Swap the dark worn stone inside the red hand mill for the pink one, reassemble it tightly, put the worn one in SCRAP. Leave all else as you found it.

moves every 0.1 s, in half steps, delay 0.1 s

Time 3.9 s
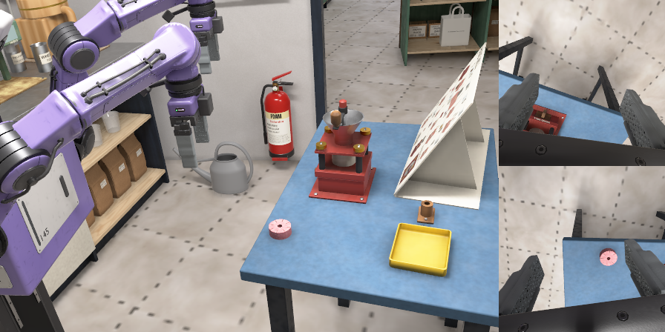C530 R463612473500600500515500599094e400578421 L465598567500600500515500599094e394565528

hold
R500496500 L500496500
R500484500e500484500 L500484500e500484500
R500468500e500466500 L500466500e500466500
R500450500e500450500 L500448500e500450500
R498436499e500446503 L498436499e499444504
R498432499e502446501 L498434499e499444507
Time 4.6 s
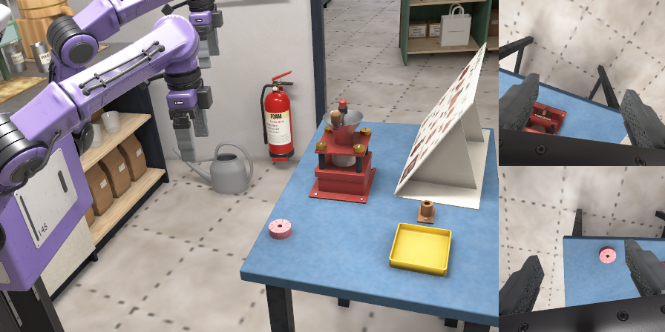C530 R463609473500600500515500599094e400573421 L465594567500600500515500599094e394561528

R500436500e500446500 L500438500e499444504
R500444500e500446500 L500444500e500444500
R500446500e499444502 L500446500e500446500
R500448500e499446502 L500448500e500446500
R500446500e500446500 L500446500e500448500
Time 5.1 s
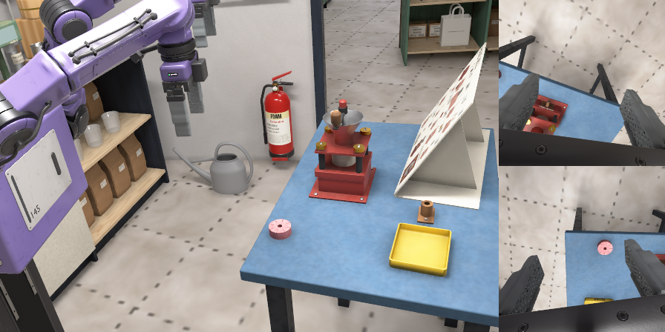C530 R462594473500600500515500599094e400561421 L465579567500600500515500599094e394548529

R500452500e500446500 L499452502e500448497
R500464500e501452496 L500464500e501454493
hold
hold
hold
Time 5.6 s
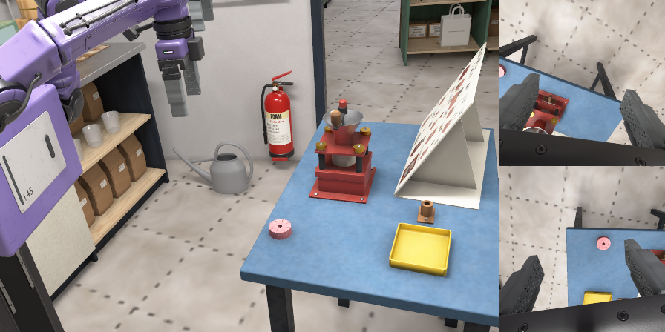C530 R462585473500600500515500599094e400551421 L465570567500600500515500599094e394538528

R500498500 L500498500
hold
hold
B500500501
B502500508
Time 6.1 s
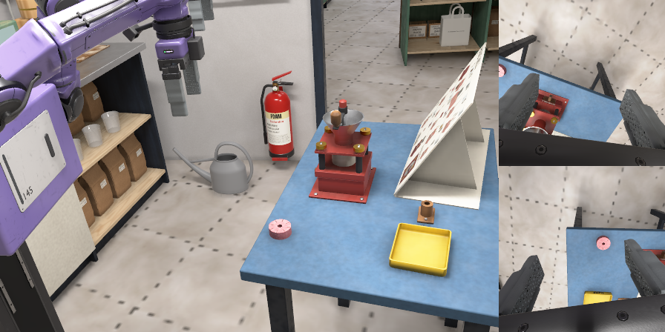C530 R462585473500600500515500599094e400551421 L465570567500600500515500599094e394538528

B506500520
L500500503 B511500535
R503500505 B515501547
Re507506498 B518501559
L499502504 B520501567
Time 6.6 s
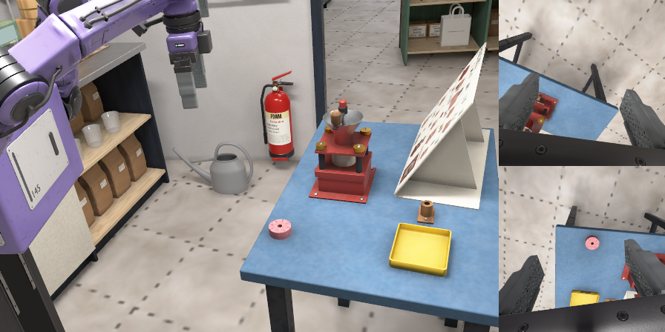C530 R467584482500600500506500600094e409551426 L461570577500600500506500600094e395538532

R500500503 L497500503 B522502573
R499500502e508508497 B523502578
Re507508498 B524502579
B524502577
B523502575
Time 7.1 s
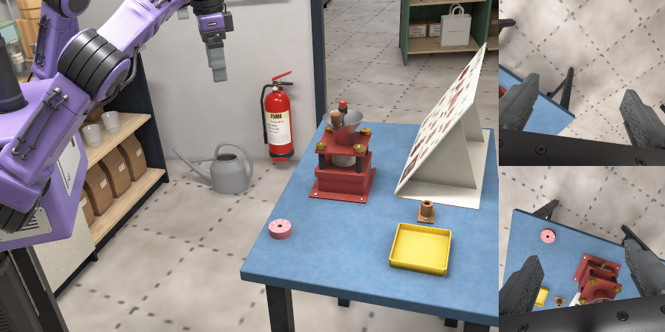C530 R476585516500600500480500598094e436552445 L445570605500600500480500598094e393538544

B521502569
B518501560
B515501549
L500498497 B512501538
R501498496e493492499 B508501526
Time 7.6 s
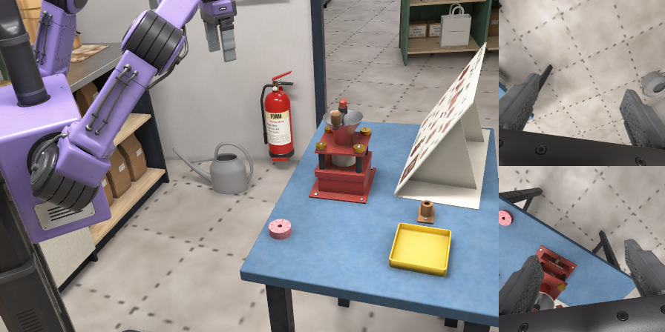C530 R476585547500600500458500591094e454552469 L426570627500600500458500591094e388538554

R501500496e491490498 L503498497
R500498494e487488497 B502500497
L500498494 B504500484
B508500471
R507502498 L508502499 B511500458
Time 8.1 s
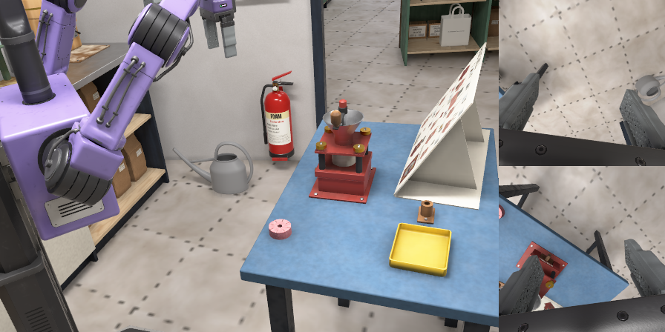C530 R476584551500600500455500589094e455551472 L424570629501600500455500589094e389538556

B514500446
L507500498 B517499436
R501500496 B519499428
L501498496 B521499423
B522499419
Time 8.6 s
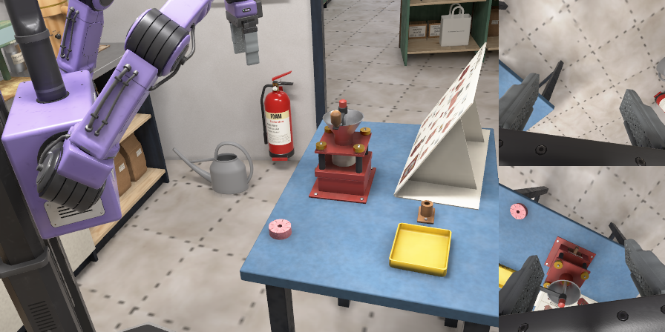C530 R493585531500600500473500596094e457551458 L457570619500600500473500596094e408538554

L501500498 B522499416
B522498416
B521498419
B520499425
B518499433
